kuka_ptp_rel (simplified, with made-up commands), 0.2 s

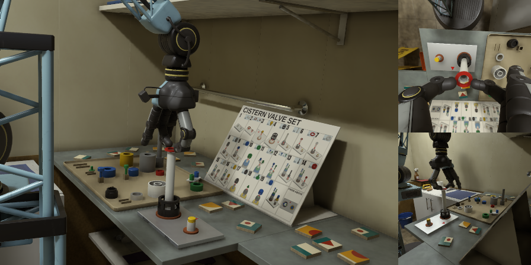R joints 41 9 -38 124 8 49 -93, 174 -469 193, 0 0 -100, 99 15 0, 28, tips 0 -29 158, 30 105 172, 0 23 160, -30 100 174. Torso joints 500. Base. Camera -818 -86 447, 89 -41 -19, -40 -91 6

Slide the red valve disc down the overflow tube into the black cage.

PTP_REL {A1 0.09, A2 0.18, A3 0.07, A4 0.23, A5 0.17, A6 -0.36, A7 -0.16}
GRIP(13.4)
